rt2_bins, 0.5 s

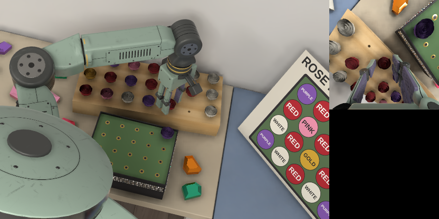R 726 48 89, 0 0 -100, -95 32 0, 42. Base. Camera -137 -300 1261, 56 23 -79, 54 -83 13

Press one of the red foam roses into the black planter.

0 128 129 122 127 129 128 206 128 128 128
